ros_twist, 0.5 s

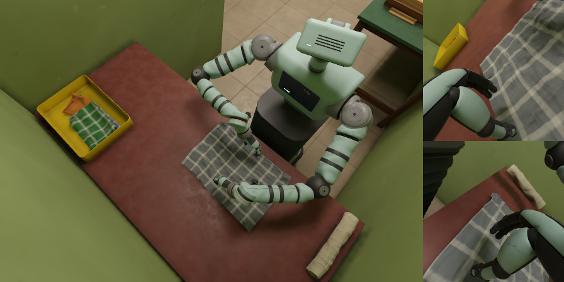R 346 -1 74, -1 0 -100, -3 100 0, 56, tips 13 5 104, 18 73 105, 3 74 105. L 571 41 74, 0 0 -100, -13 99 0, 56, tips 13 -5 104, 18 -74 105, 3 -73 105. Base. Camera 806 182 1178, -29 -28 -91, -72 69 1

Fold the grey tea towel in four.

right_twist: {linear: {x: 0.001, y: 0.000, z: -0.022}, angular: {x: -0.01, y: -0.02, z: 0.00}}
right_gripper: {position: 0.056}
right_thumb: {thumb_x: 0.000, thumb_y: 0.000, thumb_z: 0.000}
right_index: {index_x: 0.000, index_y: 0.000, index_z: 0.000}
right_middle: {middle_x: 0.000, middle_y: 0.000, middle_z: 0.000}
left_twist: {linear: {x: -0.001, y: 0.000, z: -0.020}, angular: {x: 0.00, y: 0.01, z: 0.00}}
left_gripper: {position: 0.056}
left_thumb: {thumb_x: 0.000, thumb_y: 0.000, thumb_z: 0.000}
left_index: {index_x: 0.000, index_y: 0.000, index_z: 0.000}
left_middle: {middle_x: 0.000, middle_y: 0.000, middle_z: 0.000}
cmd_vel: {linear: {x: 0.000, y: 0.000}, angular: {z: 0.000}}
